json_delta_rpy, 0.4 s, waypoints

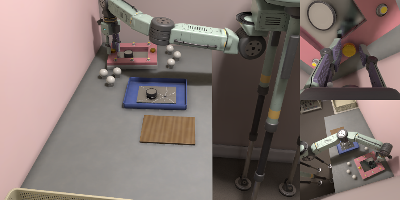R 853 -194 57, 1 0 -100, 53 85 1, 38. Base. Camera 433 1373 860, 12 -81 -57, -99 -14 -2

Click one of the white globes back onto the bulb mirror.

{"arm": {"position": {"x": -4.2, "y": 18.7, "z": 30.5}, "rotation": {"roll": -0.1, "pitch": 0.2, "yaw": 13.2}, "grip": 0.43}, "base": {"forward": -0.1, "left": 0.0, "turn_left": 0.0}}
